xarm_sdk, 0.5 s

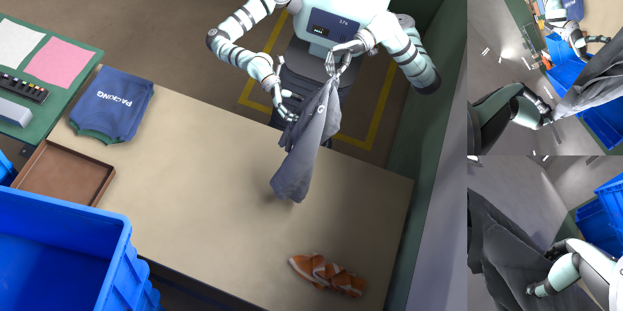R 521 15 1398, -2 98 -17, 100 2 0, 54, tips 12 6 105, 17 73 105, 3 73 105. L 514 79 1602, 93 10 -34, -10 99 0, 0, tips 11 -33 104, 18 -37 104, 7 -42 105. Base. Camera 1418 100 2671, -45 -15 -88, -39 92 5
right.set_servo_cartesian([520.8, 14.7, 1398.3, -179.2, -80.0, 90.4])
right.set_gripper_position(569)
right.move_thumb(12.5, 6.3, 104.9)
right.move_index(17.4, 72.7, 105.0)
right.move_middle(3.3, 72.9, 105.3)
left.set_servo_cartesian([513.7, 79.1, 1602.3, 179.9, 70.0, -174.2])
left.set_gripper_position(0)
left.move_thumb(11.0, -33.5, 104.1)
left.move_index(17.5, -37.2, 103.7)
left.move_middle(7.0, -41.6, 105.1)
base.move(0.0, 0.0, 0.0)

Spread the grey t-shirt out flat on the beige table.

right.set_servo_cartesian([520.5, 14.4, 1398.4, -179.2, -80.1, 90.4])
right.set_gripper_position(431)
right.move_thumb(12.6, 10.9, 104.9)
right.move_index(17.4, 63.0, 105.1)
right.move_middle(3.3, 64.1, 105.4)
left.set_servo_cartesian([513.5, 78.9, 1602.6, 179.9, 70.1, -174.2])
left.move_thumb(16.7, -62.3, 88.9)
left.move_index(14.7, -21.3, 93.9)
left.move_middle(3.7, -31.7, 99.4)
base.move(0.1, 0.2, 0.0)
